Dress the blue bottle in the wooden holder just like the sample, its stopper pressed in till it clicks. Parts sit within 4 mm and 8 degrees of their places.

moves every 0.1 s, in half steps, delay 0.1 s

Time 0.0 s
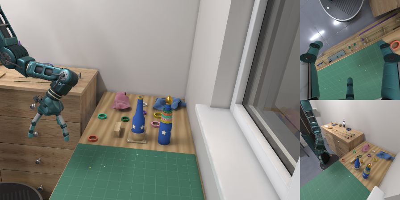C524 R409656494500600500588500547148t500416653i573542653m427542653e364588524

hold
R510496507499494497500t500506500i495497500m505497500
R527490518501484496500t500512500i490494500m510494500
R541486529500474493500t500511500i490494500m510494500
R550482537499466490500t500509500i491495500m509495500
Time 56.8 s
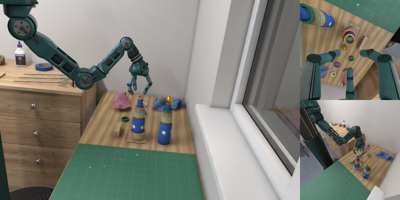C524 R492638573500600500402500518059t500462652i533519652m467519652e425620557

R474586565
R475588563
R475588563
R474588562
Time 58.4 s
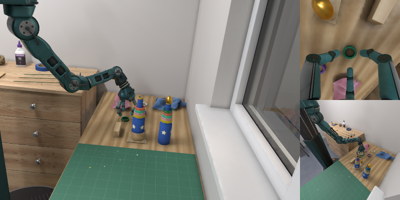C524 R479682604500600500402500520060t500462652i533519652m467519652e410628567

R503536499
R503546499503502499500
R501538498
R500524500500500500500
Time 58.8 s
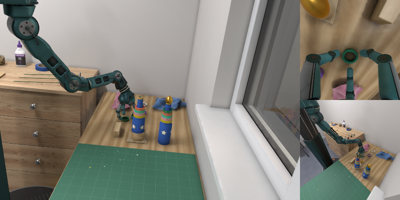C524 R479690603500600500402500521060t500462652i533519652m467519652e410628566

R500512500
hold
R500502500
hold
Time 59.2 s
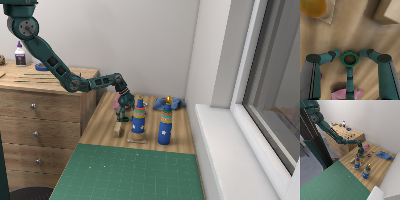C524 R479691604500600500402500520060t500462652i533519652m467519652e410627567

hold
Rt500502500i498499500m502499500
R500502500t500507500i493496500m507496500
Rt500500501i499499500m501499500
Rt500503500i494496499m506497499
Rt500508498i489494497m510494497
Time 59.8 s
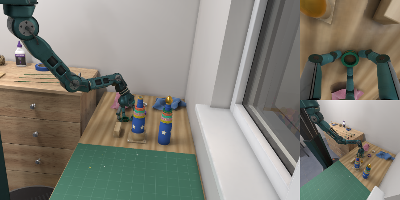C524 R479691604500600500402500520052t500465652i529517652m471517652e410627567

Rt500511497i487492496m513493496
Rt500509498i490494497m510494497
R498496499t500509498i490494497m510494497
R498476499
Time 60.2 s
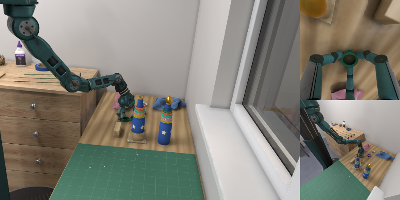C524 R479691603500600500402500520042t500469652i525514651m476514651e410627567

R502450497
R505426489i490494496
R509412479
R511406469
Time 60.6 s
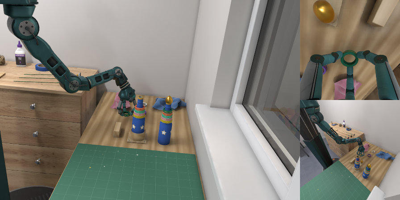C524 R480676601500600500402500520042t500469652i525514651m476514651e410628565

R514406464
R516408458
R519410453
R520412448
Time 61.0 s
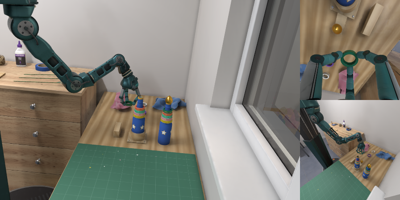C524 R484656592500600501402500520042t500469652i525514651m476514651e415626564

R522414445
R524418442
R526422438
R527426434
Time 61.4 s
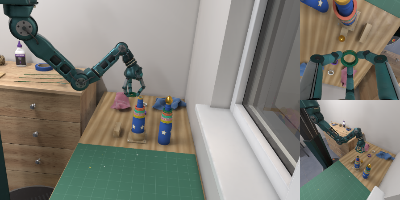C524 R489638579500600500402500520042t500469652i525514651m476514651e424620561

R528434428
R533450421
R535466418
R531490432
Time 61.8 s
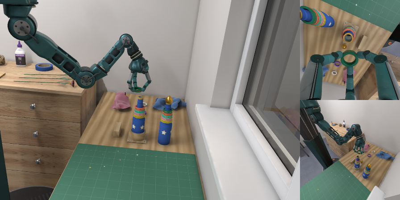C524 R496627563500600500402500520042t500469652i525514651m476514651e432615553

R524506449
R513510473
R505504489
hold
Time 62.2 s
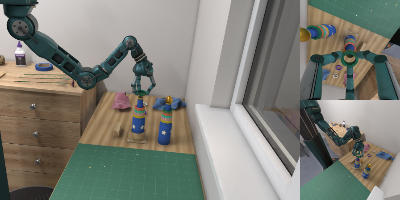C524 R499628555500600500402500520042t500469652i525514651m476514651e434614549

hold
R499514502
R496526502
R496530502
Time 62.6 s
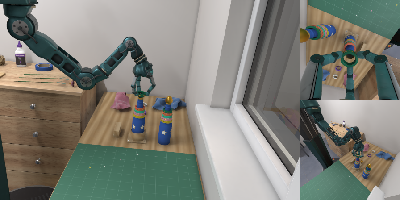C524 R499631555500600500402500520042t500469652i525514651m476514651e432616549

R499532502499500497500
R500542500
R500548500500500500500
R500546500
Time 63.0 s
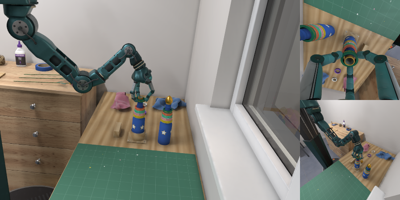C524 R499639556500600500402500520042t500469652i525514651m476514651e428620548

R500536500
R500522500
R500510500
R500504500
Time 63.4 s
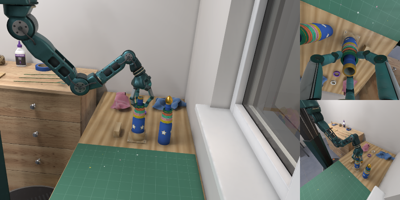C524 R499645556500600500402500520042t500469652i525514651m476514651e426622548

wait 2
Rt500504498i495497498m505497498
Rt500499500i499500500m501500500
Ri501500500m499500500
Rt500499500i501501500m499501500
Rt500498500i502501500m498501500
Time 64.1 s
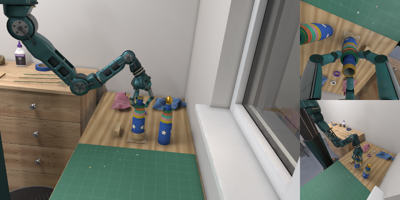C524 R499645556500600500402500520045t500467652i526515652m474515652e426622548

Rt500497500i502501500m498501500
Rt500497500i503502500m497502500
Ri504502500m496502500
Rm496502500
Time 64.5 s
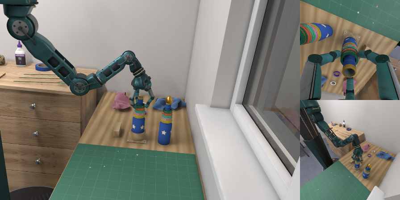C524 R499645556500600500402500520053t500464652i530517652m471517652e426622548

Ri503501501m497502501
R500486500
R500466500
R499442504t500499500
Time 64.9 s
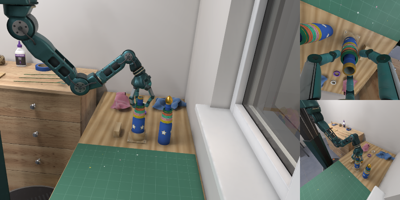C524 R499641556501600500402501520056t500464652i532518653m468518653e427621548

R498426513
R497432534499496502500
R498456561496492502500
R502496578496490502500
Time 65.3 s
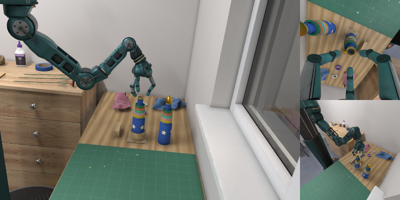C524 R498628563500600499402500517057t500463652i532518653m468518653e433614553

R504538577498490503500
R505570565499490502500
R506586549500488500500
R506594538501490498500
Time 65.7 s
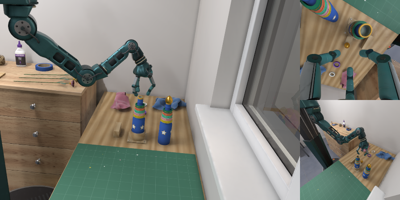C524 R499644578498600497400499508057t500463652i532518653m468518653e429616559

R506598528503490499500
R502600518503492499500
R501600510504492498500
R501588503
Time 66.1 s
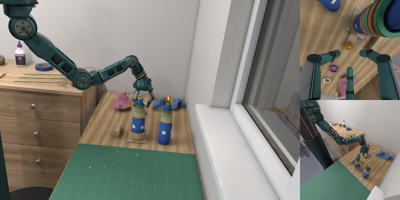C524 R500665582498600499400498502057t500463652i532518653m468518653e424621558

R499568497502496497500
R499546497502496497500
R499524497
hold
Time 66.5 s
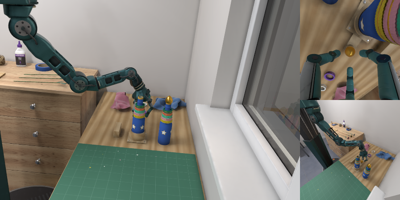C524 R500673582500600500400500500057t500463652i532518653m468518653e422623557

hold
R500500500
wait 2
R500526500
R500550500502500501500
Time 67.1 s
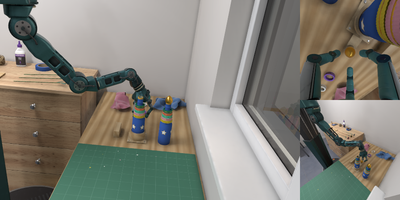C524 R500675582500600500400500500057t500463652i532518653m468518653e421624557

R500548500
R501530498
R501516498
R500510500
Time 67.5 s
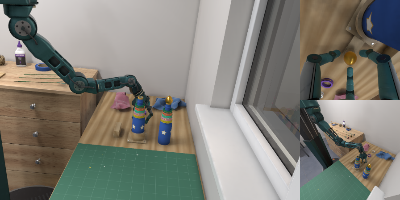C524 R500683581499600500400499500057t500463652i532518653m468518653e421624557

hold
hold
hold
Rt500505500i495497500m505497500
Rt500510500i490494500m510494500
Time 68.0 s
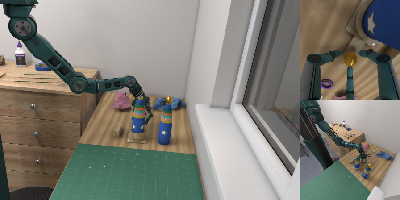C524 R500684582500600500400500500055t500464652i531518653m469518653e421624557

Rt500511501i489494500m511494500
Rt500505500i499499499m503498499
Rt500508497i489494495m511494495
Rt500518492i477487488m522487488
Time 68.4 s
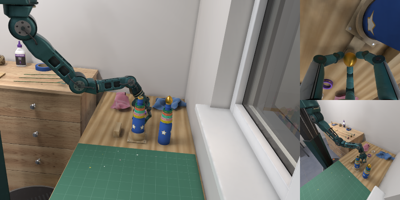C524 R500684582500600500400500500034t500474652i522513651m478512651e421624557

Rt500525488i468482481m531482481
Rt500528485i465480476m534481477
R498488499
R498466499t500526486i467481478m531482479
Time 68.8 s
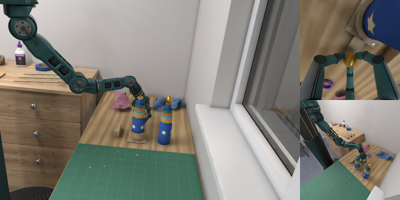C524 R500682581500600500400500500030t500476651i520512651m481511651e421624557

R500444500t500525487i468481479
R503424499m530483480
R502412497500502500500
R503404495500504500500t500524488i469482480m529483481
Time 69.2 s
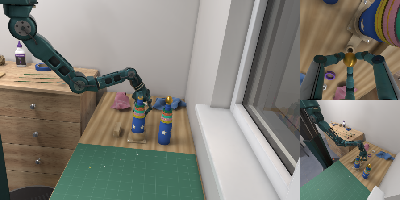C524 R500667581500600501400500501030t500476651i520512651m481511651e422623557

R504402491499504502500
R506400487499506502500m529483482
R505402482499510502500i470482481
R505402474499512502500m528483482
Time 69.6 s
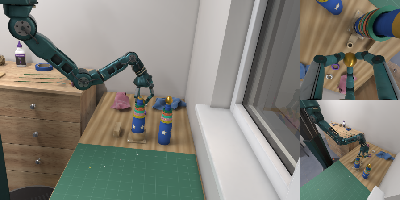C524 R501643578500600500400500507030t500476651i520512651m481511651e428617558

R505406467499512502500t500523489i470482481
R502410456499516502500
R498422444500520500500
R493440431500522500500i471482482m527484483
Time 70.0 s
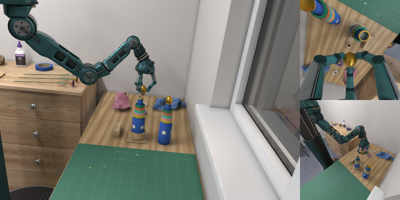C524 R501627569500600500402500518030t500476651i520512651m481511651e435610556

R488464430500520500500
R487490439500514500500
R490506457497510501500
R496506481t500522489i472483482m527484483
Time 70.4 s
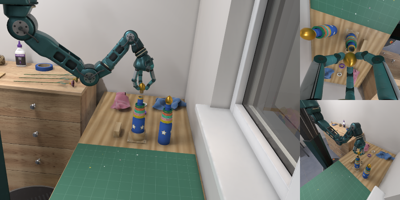C524 R499623556501600500404501529030t500476651i520512651m481511651e436611551

R499502494
hold
hold
R500508500502500501500
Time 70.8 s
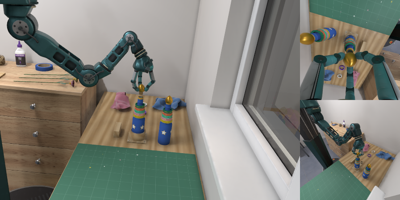C524 R499623555500600499405501530030t500476651i520512651m481511651e436611550

R499516502
R499518502
R499514502i472482482
R500514500
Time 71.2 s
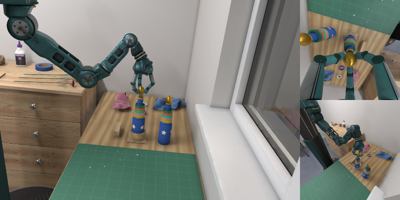C524 R499626555500600500405500530030t500476651i520512651m481511651e434613550

R500514500
R500510500i472482482
Ri472482482
Ri472482482
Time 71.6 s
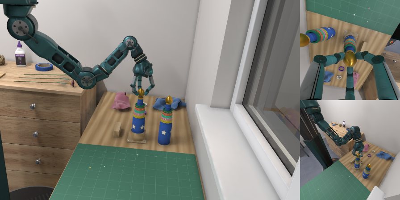C524 R499628555500600500405500530030t500476651i520512651m481511651e434614550

Rt500522490i472482482
R500502500i472482482
R500510500i472482482m526484484
R500520500i472482482m526484484
R500522500t500521490i472482482m526484484
R500520500i473482483m525484484
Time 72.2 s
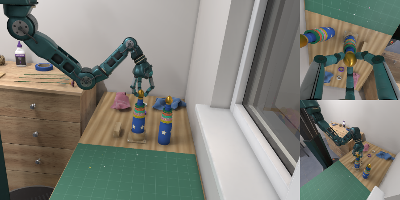C524 R499631555500600500405500530030t500476651i520512651m481511651e432616550

R497520501i473482483m525484485
R500522500i473482483m525484485
Ri473482483m525484485
Rm526485484
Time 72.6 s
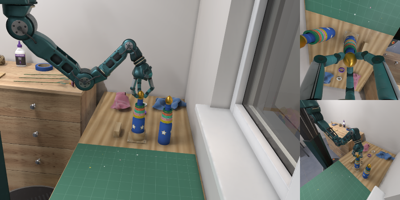C524 R499632555501600500405501530030t500476651i520512651m481511651e432616549

R499512502
R499504502
R500504500
R500504500
hold
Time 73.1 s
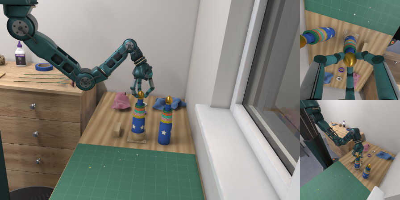C524 R499632555500600500405500530030t500476651i520512651m481511651e432616550

hold
Rt500517493i478487489m521488489
Rt500506498i492495497m507496497
Rt500499500i501500500m499500500
R499504502t500499500
Rt500498500i501501500m499501500
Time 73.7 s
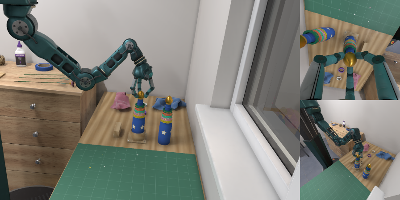C524 R499632555500600500405500530034t500474652i522513652m479512651e432616550

Rt500498500i501501500m498501500
Rt500495500i505503500m494503500
Rt500493500i507504500m493504500
Rt500495500m494504501
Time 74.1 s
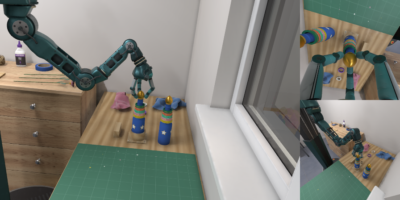C524 R499632555500600500405500530041t500470652i525515652m476514651e432616550

hold
R500496500
R500478500t500499500
R500454500501500498500
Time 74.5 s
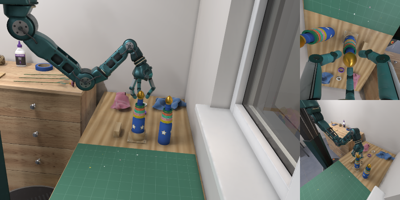C524 R499631555500600500405500530051t500466652i530517652m471517652e433615550

R500432500503500492500
R498422499503500488500
R498422499503500485500
R498428499502500487500
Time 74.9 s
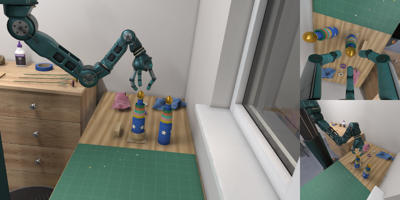C524 R499614555508600502405507530052t500466652i530517652m471517652e437610551

R499440502502500489500
R499456502503500492500
R500478500
hold
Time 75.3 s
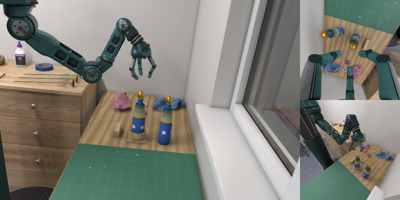C524 R499605556515599504406513530052t500466652i530517652m471517652e440606551

hold
R500500500
hold
hold
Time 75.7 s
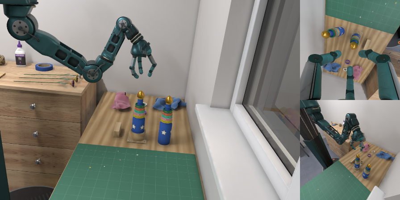C524 R499604555514599504405513530052t500466652i530517652m471517652e440606551

hold
hold
hold
hold
